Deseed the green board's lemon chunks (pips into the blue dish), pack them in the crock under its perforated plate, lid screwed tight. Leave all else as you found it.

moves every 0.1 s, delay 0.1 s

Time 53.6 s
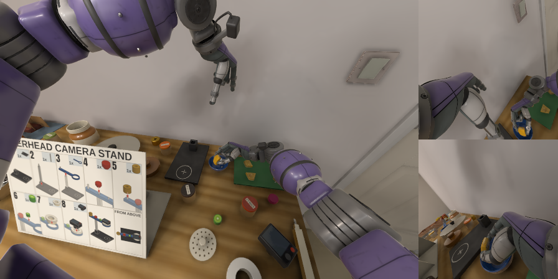C540 R510613348416544469466500594012t515527624i515565625m506544566r490541559e562571271 L512543350500600500443500418072t515512623i515395624m506456574r490460566e428510307 E520540

R507479497502499494500 Lt500493502i500513502
R516469494504498490500e544487489 Lt500488501i500516501
R524465491505498488500e548478489 L501502500t500487501i500512500
R535468487505498486500 L503510499501501501500t500490500i500511500
R543474485506497485500 L506521497502502502500i500512500
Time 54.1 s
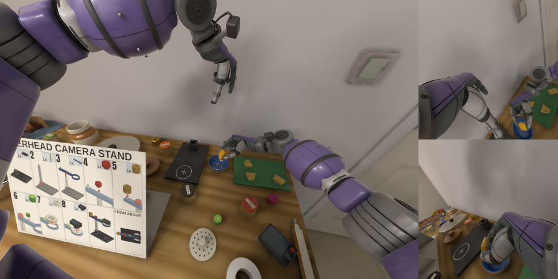C540 R519601345424559471464500593012t515527624i515565625m506544566r490541559e583564265 L512543350500600500443500418050t515499626i515412625m506456574r490460566e428510307 E520540

R549475484506497485500 L511535495503503504500t500497498i500512500
R550476483506497485500 L515546494503503505500t500492499i500506500
R549475483507496484500e533472480 L519552493504504505500t500489500i500505500e516514509
R546474484507496484500e528471481 L522550492505504505500t500488500e520513509
R545470484507497484500e525472479 L526549489505504506500t500499500i500501500e528514510
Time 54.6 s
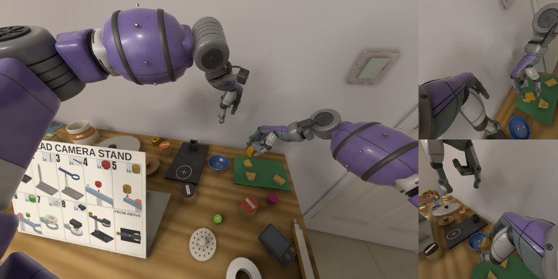C540 R545588337446581476459500591012t515527624i515565625m506544566r490541559e602549254 L519565347492599506438500422033t515488624i515425626m506456574r490460566e434517311 E520540

R542466485507497484500e521472480 L531546487505504506500t500490499i501512498m500500499r500500498e535515510
R537461486507497484500e517471483 L536542485505505506500t500499500i500501500m500500501r500500499e541515508
R533456488508496483500e514469484 L541538484505505505500t500496500m500500501e547516505
R526451490508496483500 L545532482505505505500t500498501m500500501r500500501e553513502
R519449491508497484500 L546526481505504505500t500498500
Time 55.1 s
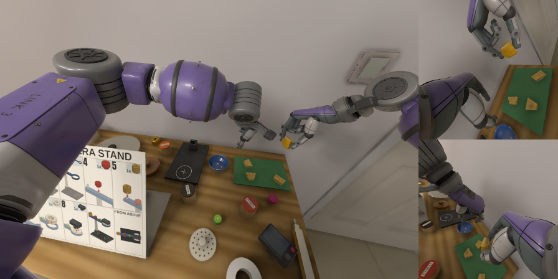C540 R566569330474596487454500589012t515527624i515565625m506544566r490541559e611534245 L537587340482597516431500427025t515482624i516428625m506456575r490460565e457525315 E520540

R514446493508497485500 L549525480506504505500
R510452495507498487500 L549522481506504504500
R505462497505498490500 L547520481505504504500e554512484
R502473498504498493500 L544519482505504504500
R501486499502499496500 L535515485504504503500e538516483
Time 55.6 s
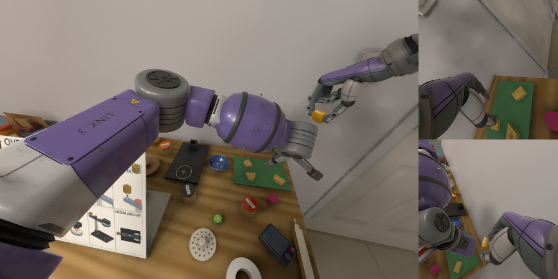C540 R573545327498600499451500587012t515527624i515565625m506544566r490541559e611522243 L563599331475593527426500432023t515480624i515427626m506456575r490460566e487533308 E520540

L524511489503503502500e523520488
L511505496e508513495
hold
L500499501
hold
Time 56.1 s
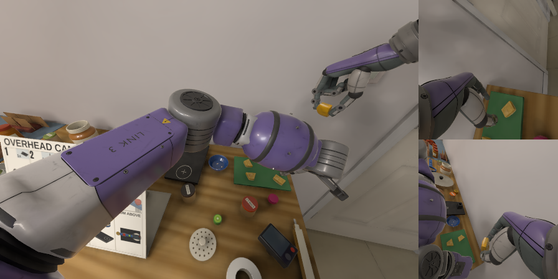C540 R573542327500600500450500587012t515527624i515565625m506544566r490541559e611522243 L571603327473591531424500435023t515480624i515427626m506456575r490460566e493538305 E520540

L500501500
L500508500e498510500
L499516501e498520499
L499522501e497526498
L499525501e498528496
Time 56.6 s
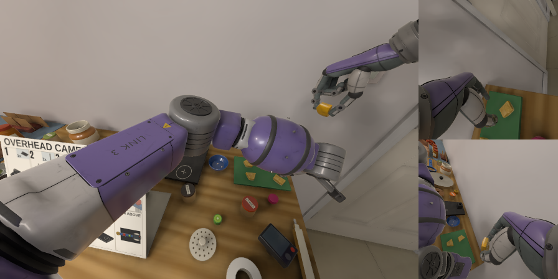C540 R573542327500600500450500587012t515527624i515565625m506544566r490541559e611522243 L571607327474591531424500435023t515480624i515427626m506456575r490460566e492545304 E520540

L499525501e498528495
L500521501e498524494
L500518500e498523494
L500515499e498520494
L499509500e499512497
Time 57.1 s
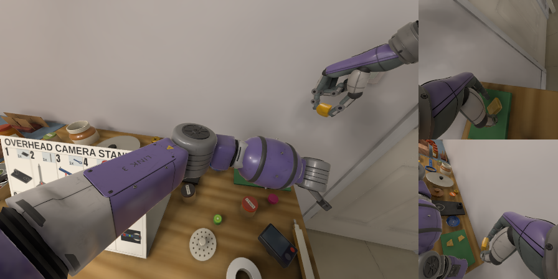C540 R573542327500600500450500587012t515527624i515565625m506544566r490541559e611522243 L571619327474591531424500435023t515480624i515427626m506456575r490460566e491558301 E520540

hold
hold
Lt500497500i500503500
Lt500495500i500505500
hold
L500501500t500496500i500506500
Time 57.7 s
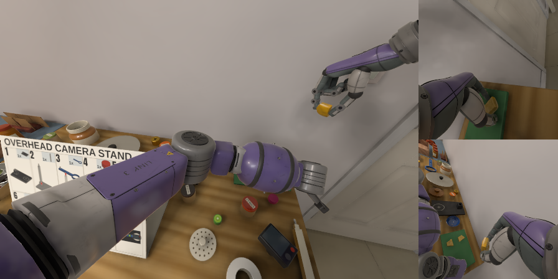C540 R573542327500600500450500587012t515527624i515565625m506544566r490541559e611522243 L571620327474591531424500435019t515477624i515429626m506456575r490460566e491558301 E520540

Lt500496500i500506500
Lt500496500i500506500
Lt500496500i500508499
Lt500496500i501508499
Lt500496500i501508499
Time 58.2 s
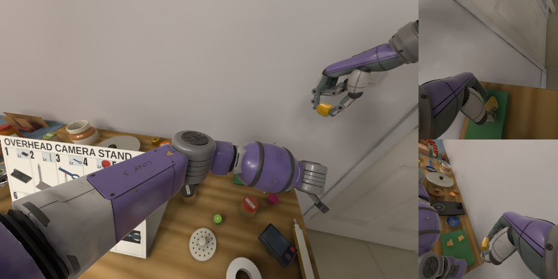C540 R573542327500600500450500587012t515527624i515565625m506544566r490541559e611522243 L571620327474591531424500435012t515472624i515435626m506456575r490460566e491558301 E520540

Li501505499m500500499r500500499
L500499500t501494498i501507498m500500497r500500497
L500492500e498501500
L500482500t501493498i501507498m500500497r500500497e496501502
L498474501t500494499i500506499m500500497r500500497e495495505
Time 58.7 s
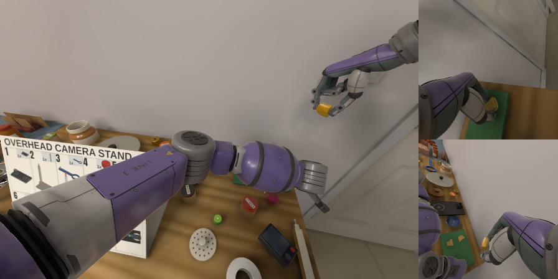C540 R573542327500600500450500587012t515527624i515565625m506544566r490541559e611522243 L571618327474591531424500435010t515472624i515437626m506456572r490460563e490559301 E520540

L496469502499499500500m500500497
L491462504498498498500m500500497r500499498
L485459506496497497500
L479455509496496496500e475477517
L476455510495496496500e474474516
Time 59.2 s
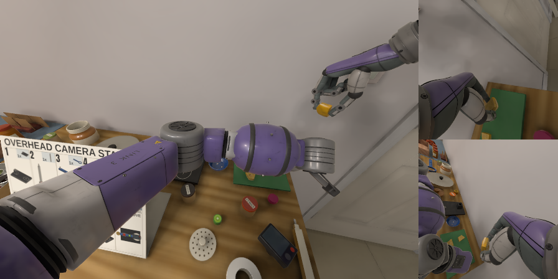C540 R573542327500600500450500587012t515527624i515565625m506544566r490541559e611522243 L566599329476593526426500432010t515472625i515437626m506456568r490459560e483551308 E520540

L472456511495496496500e470476515
L469459512495497496500
L465460514495496496500t501493498i501506498
L464461515495495495500t501492498i501507498m500500499
L463465514495495495500t501493498r500500499
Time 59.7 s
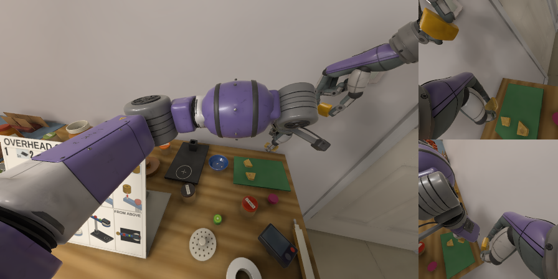C540 R573542327500600500450500587012t515527624i515565625m506544566r490541559e611522243 L550576335483597517431500427010t515471624i515437626m506456568r490459560e465541314 E520540

L463466515495496495500m500500498e463486504
L461465516495496495500
L460466515495496495500t500494499i501506499
L460466515495496495500t500495499i501505499m500500501
L461467515495496495500r500500501
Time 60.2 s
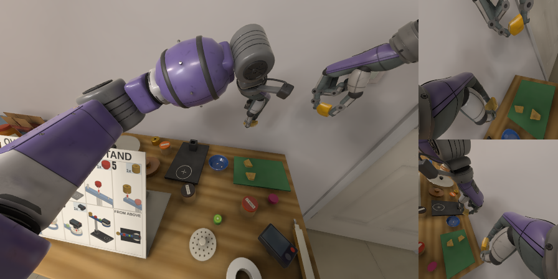C540 R573542327500600500450500587012t515527624i515565625m506544566r490541559e611522243 L530558343492599507437500422010t515471624i515437626m506456566r490459559e446535315 E520540

L463468515496496495500t501494499
L466471513497496496500
L473477511497497497500
L482485507498498498500e488493497
L491492504e493494498
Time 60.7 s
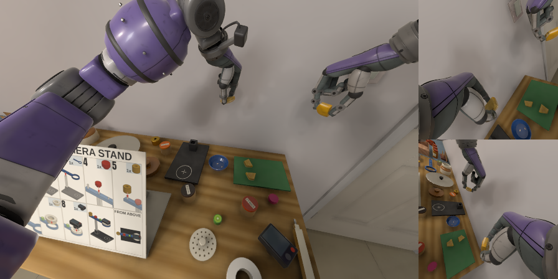C540 R573542327500600500450500587012t515527624i515565625m506544566r490541559e611522243 L513543349499600500442500419010t516471624i515437626m506456567r490459560e434530313 E520540

hold
L501500500500500500500
hold
hold
L500500500
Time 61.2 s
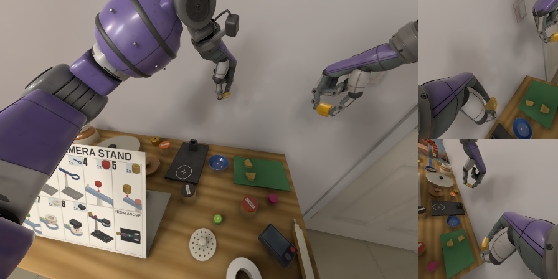C540 R573542327500600500450500587012t515527624i515565625m506544566r490541559e611522243 L512542350500600500442500418010t516471624i515437626m506456567r490459560e433530312 E520540

Re500493497 Le500501500
Re500486495
Re500482493
Re499480493
Re498481494
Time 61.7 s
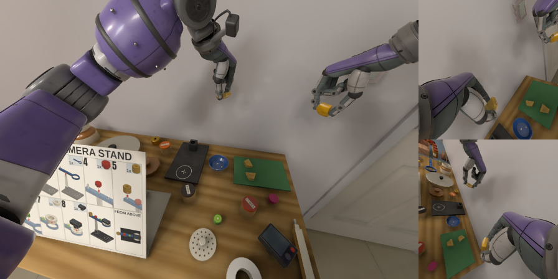C540 R573542327500600500450500587012t515527624i515565625m506544566r490541559e611515241 L512542350500600500442500418010t516471624i515437626m506456567r490459560e434530313 E520540

Re498484494
Re498486495
hold
hold
hold
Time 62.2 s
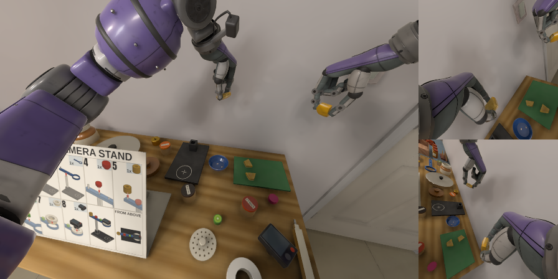C540 R573542327500600500450500587012t515527624i515565625m506544566r490541559e610509239 L512543350500600500442500418010t516471624i515437626m506456567r490459560e434530313 E520540

hold
hold
Le495489498
Le489478495
Le488476494
Re500501500 Le490476494
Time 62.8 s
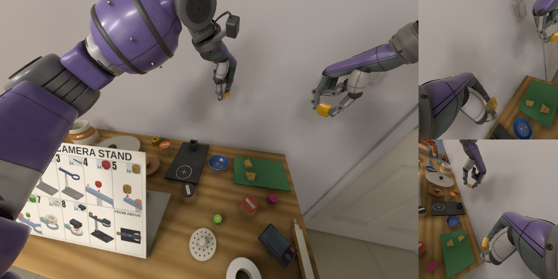C540 R573542327500600500450500587012t515527624i515565625m506544566r490541559e610510239 L512542350500600500442500418010t516471624i515437626m506456567r490459560e430523311 E520540

Le492477493
Le494477493
Le495476492
Le496481493
hold
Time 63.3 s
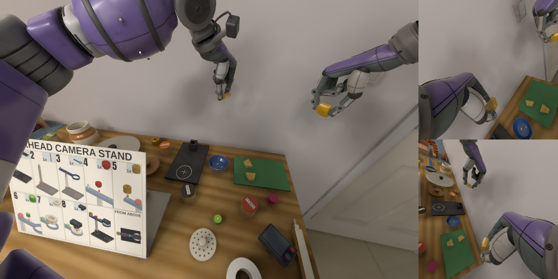C540 R573542327500600500450500587012t515527624i515565625m506544566r490541559e610510239 L512542350500600500443500418010t516471624i515437626m506456567r490459560e427511307 E520540

hold
hold
hold
B500503501
B499507503
B499512505
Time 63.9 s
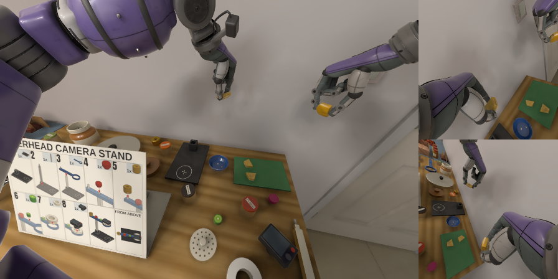C540 R573542327500600500450500587012t515527624i515565625m506544566r490541559e610510239 L511542350500600500443500418010t516471624i515437626m506456567r490459560e427511307 E520540

B499516507
B499519508
B498522509
B498526511
B498529512
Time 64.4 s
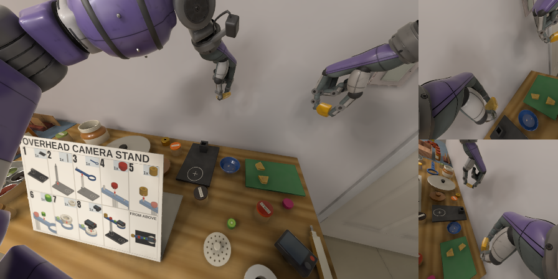C540 R573542327500600500450500587012t515527624i515565625m506544566r490541559e610510239 L511542350500600500443500418010t516471624i515437626m506456567r490459560e427511307 E520540

B498532514
B497535514
B497536515
B497537516
B497538516
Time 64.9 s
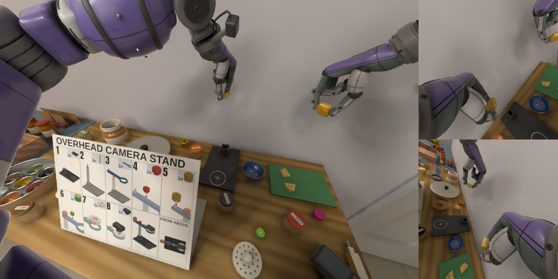C540 R573542327500600500450500587012t515527624i515565625m506544566r490541559e610510239 L512542350500600500442500418010t516471624i515437626m506456567r490459560e427511307 E520540

B497539516
B497540516
B496538516
B496538516
B497537516
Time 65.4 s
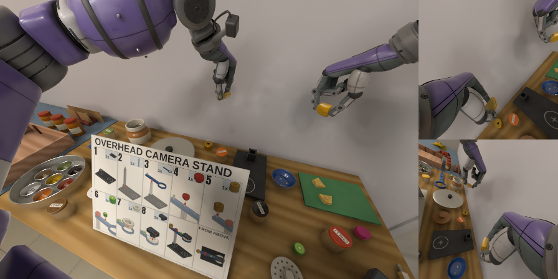C540 R573542327500600500450500587012t515527624i515565625m506544566r490541559e610510239 L512542350500600500442500418010t516471624i515437626m506456567r490459560e427511307 E520540

B498535515
B498532514
B497530513
B497527511
B498524510
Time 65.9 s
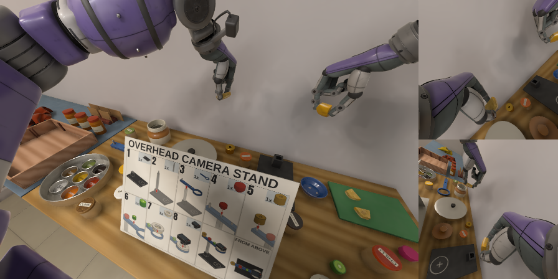C540 R573542327500600500450500587012t515527624i515565625m506544566r490541559e610510239 L512542350500600500442500418010t516471624i515437626m506456567r490459560e427511307 E520540

B499520509
B499517507
B499513505
B499509504
B500505502
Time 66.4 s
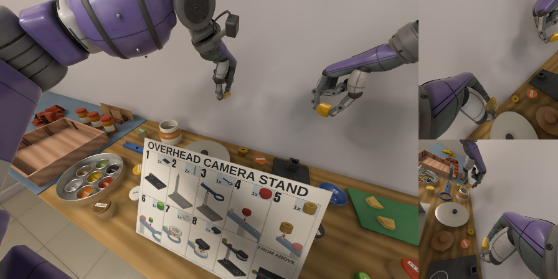C540 R573542327500600500450500587012t515527624i515565625m506544566r490541559e610510239 L512542350500600500442500418010t516471624i515437626m506456567r490459560e428511307 E520540

hold
B501503501
B501508504
B502513506
B502517507
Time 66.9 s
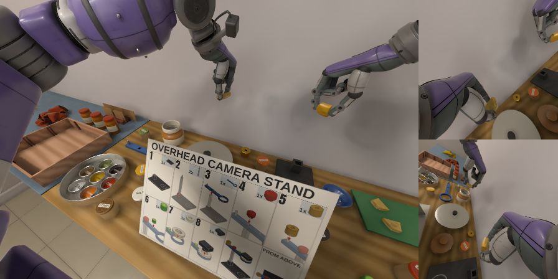C540 R573542327500600500450500587012t515527624i515565625m506544566r490541559e610510239 L512542350500600500443500418010t516471624i515437626m506456567r490459560e427511307 E520540

B503520508
B503524510
B504527511
B505530512
B505533513
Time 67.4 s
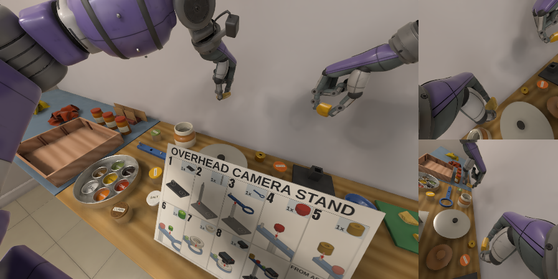C540 R573542327500600500450500587012t515527624i515565625m506544566r490541559e610510239 L512542350500600500442500418010t516471624i515437626m506456567r490459560e427511307 E520540

B505535515
B505536515
B505538516
B505539516
B506539517
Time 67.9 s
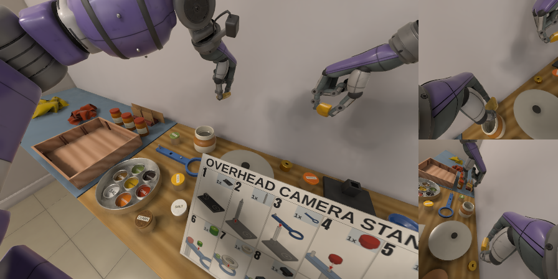C540 R573542327500600500450500587012t515527624i515565625m506544566r490541559e610510239 L512542350500600500442500418010t516471624i515437626m506456567r490459560e427511307 E520540

B506539516
B505538516
B505537516
B505537515
B505535514
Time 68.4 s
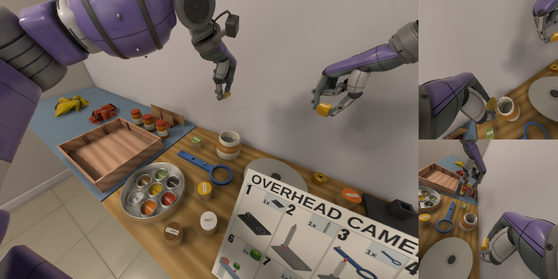C540 R573542327500600500450500587012t515527624i515565625m506544566r490541559e610510239 L512542350500600500442500418010t516471624i515437626m506456567r490459560e427511307 E520540

B505532513
B504529513
B504525511
B503522509
B503519507
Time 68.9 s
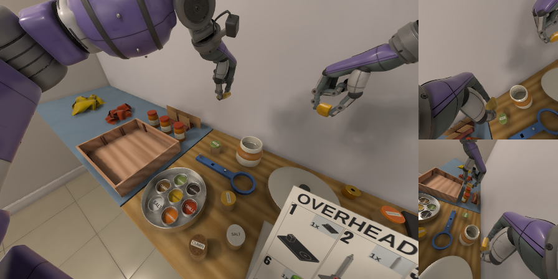C540 R573542327500600500450500587012t515527624i515565625m506544566r490541559e610510239 L512542350500600500442500418010t516471624i515437626m506456567r490459560e427511307 E520540

B502515506
B502511505
B501507503
hold
hold
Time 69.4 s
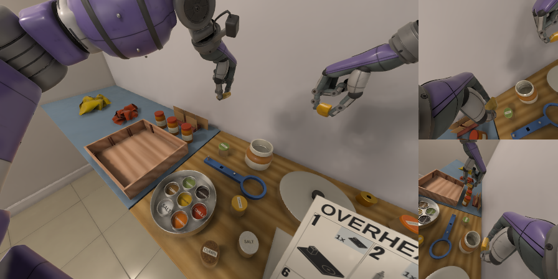C540 R573542327500600500450500587012t515527624i515565625m506544566r490541559e610510239 L512542350500600500442500418010t516471624i515437626m506456567r490459560e427511307 E520540

hold
hold
hold
hold
hold
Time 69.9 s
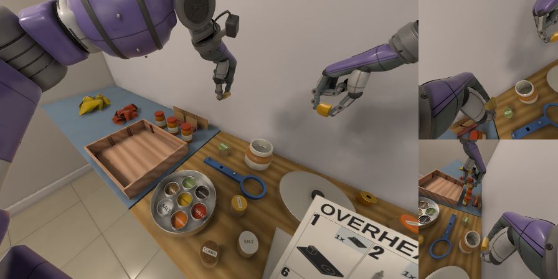C540 R573542327500600500450500587012t515527624i515565625m506544566r490541559e610510239 L512542350500600500442500418010t516471624i515437626m506456567r490459560e427511307 E520540

hold
R497507505500503500500
R494515511500506500500
R490526517500510500500
R488533522500513500500
R486538526500515500500
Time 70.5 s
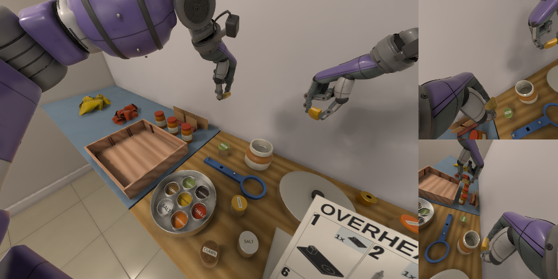C540 R570550332500600499460500592012t515527624i515565625m506544566r490541559e608511244 L512542350500600500442500418010t516471624i515437626m506456567r490459560e427511307 E520540

R485541528501517500500e485504524
R484542528501517500500e482503525
R484542528501517500500
R485541528500517500500
R485541528500517499500
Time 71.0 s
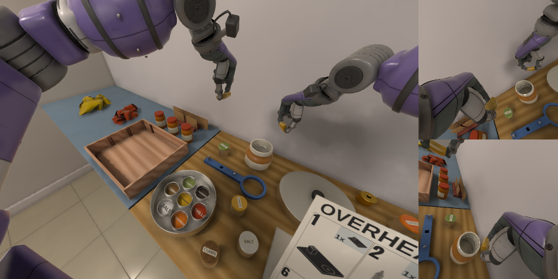C540 R562572347500600499489501599012t515527624i515565625m506544566r490541559e598515258 L512542350500600500443500418010t516471624i515437626m506456567r490459560e427511307 E520540

R487542525501515499500
R489542519501512500500e477517522
R494538511501507500500
R498531504
R500528501
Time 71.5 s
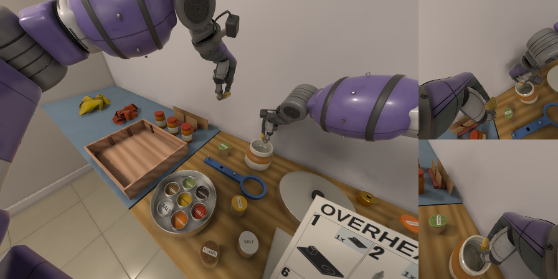C540 R557593357500600500510500600012t515527624i515565625m506544566r490541559e588525268 L512542350500600500442500418010t516471624i515437626m506456567r490459560e427511307 E520540

R501524500
R501521500
R500517500t500504499i500497499
R500511500t500501500i500499500
Rt500499500i500501500
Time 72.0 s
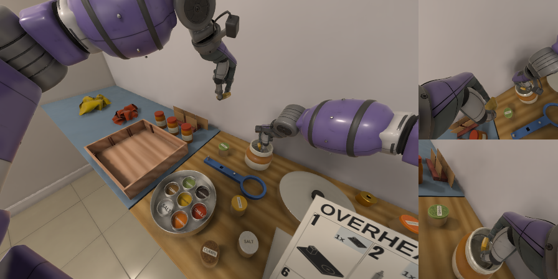C540 R557605357500600500510500600013t515527624i515565625m506544566r490541559e587531269 L512542350500600500442500418010t516471624i515437626m506456567r490459560e427511307 E520540

Rt500498500i500501500
Rt500498500i500502500
Rt500498500i500502500
hold
Ri500501500m500500501r500500501
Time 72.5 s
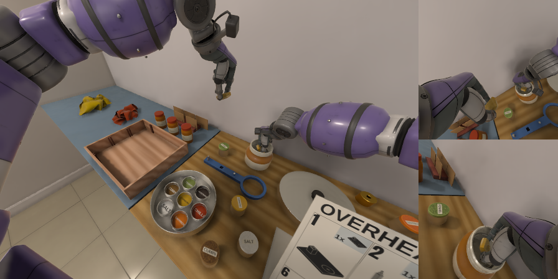C540 R557605357500600500510500600017t515524624i515567625m506544566r490541559e587531269 L512542350500600500442500418010t516471624i515437626m506456567r490459560e427511307 E520540

hold
Ri500502500
hold
hold
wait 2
R500490500e500492500
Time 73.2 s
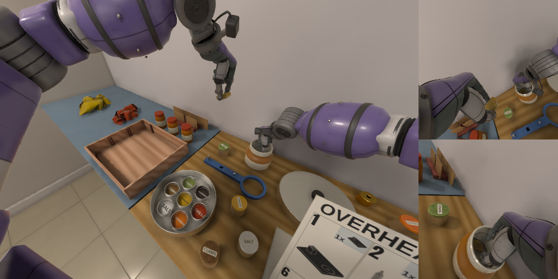C540 R557605357500600500510500600018t515524624i515569625m506544567r490541560e587531269 L512542350500600500442500418010t516471624i515437626m506456567r490459560e427511307 E520540

R500479500e501486499
R501467499m500500503r500499502e504480495
R502460497500501500500t501500500m500499505r500499504e505476493
R507454492500504500500m500500505r500499505
R512455485499507500500t500501500m500499503
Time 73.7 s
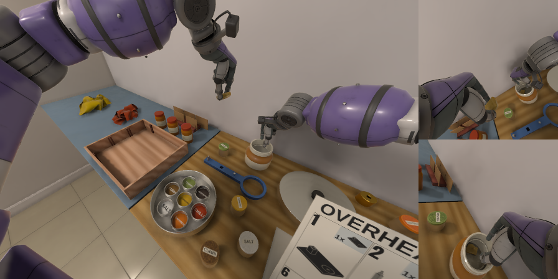C540 R558590356500600501511499599018t515524624i515570625m506543570r490540562e590520266 L512543350500600500442500418010t516471624i515437626m506456567r490459560e427511307 E520540

R517456480499510500500m500500502r500500503
R520457477500511500500m500500502e515471477
R521458475500511500500
R521458475499511500500 L501501500
R521457475499512500500 L507506501500501500500
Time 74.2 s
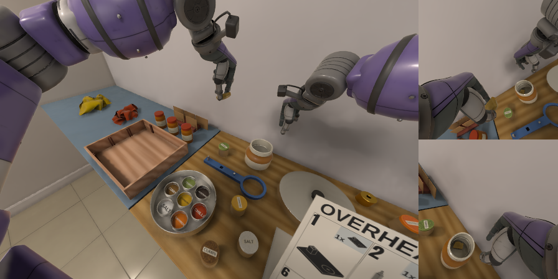C540 R567567345500600501529499596017t515525624i515570625m506543574r490540566e598506254 L512542350500600500442500418010t516471624i515437626m506456567r490459560e427511307 E520540

R521458475499512500500 L514514502500502500500
R520461477499511500500e507480477 L523523503500503500500
R519464480499510500500e504482480 L531530505500503500500
R514471484499508500500 L536535506500504500500
R509482489499505500500 L537536506500504500500
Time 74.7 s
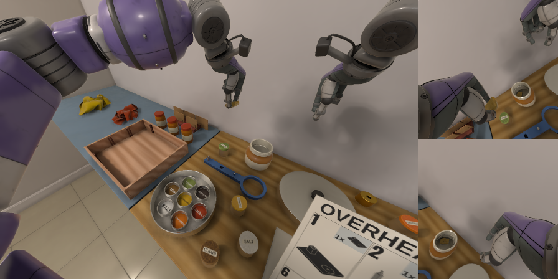C540 R578546332500600500548500588017t515525624i515570625m506543574r490540566e602497243 L523553351500600500439500421010t516471624i515437626m506456567r490459560e438516312 E520540

R505490495e503500496 L538536505501504499500
R502497498500501500500 L538537505501504499500
L538538506500505500500
L538538506500505500500t502493499i501507498e537518503
L537537505501505499500t502493498r500500499e537518501
